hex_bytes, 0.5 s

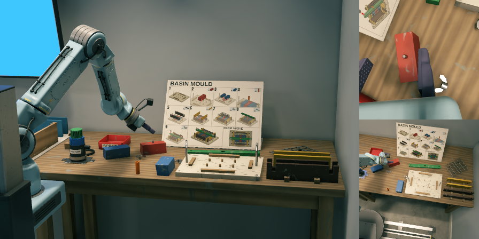R -123 526 1987, 72 65 24, 32 0 -95, 72. Base. Camera 631, 0 24 97, 100 2 0

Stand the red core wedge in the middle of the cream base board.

7DC7FD825800800800000800800800
